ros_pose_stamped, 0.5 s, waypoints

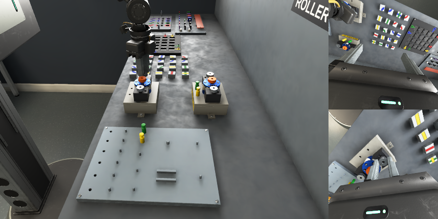R 517 44 89, 0 0 -100, 51 86 0, 25. L 590 230 332, 0 0 -100, 0 100 0, 110. Base. Camera 573 -646 449, 2 79 -62, 100 -3 -2
right_pose: {position: {x: 0.5167, y: 0.0438, z: 0.0890}, orientation: {x: 0.266, y: 0.964, z: 0.001, w: 0.001}}
right_gripper: {position: 0.0247}
left_pose: {position: {x: 0.5902, y: 0.2296, z: 0.3317}, orientation: {x: 0.000, y: -1.000, z: 0.000, w: 0.000}}
left_gripper: {position: 0.1100}
base: {forward: 0.0000, left: 0.0000, turn_left: 0.000}

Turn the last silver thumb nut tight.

right_pose: {position: {x: 0.5168, y: 0.0432, z: 0.0884}, orientation: {x: 0.550, y: 0.835, z: 0.000, w: 0.002}}
right_gripper: {position: 0.0005}
left_pose: {position: {x: 0.5902, y: 0.2290, z: 0.3319}, orientation: {x: 0.000, y: -1.000, z: 0.000, w: 0.000}}
base: {forward: -0.0001, left: 0.0000, turn_left: 0.001}
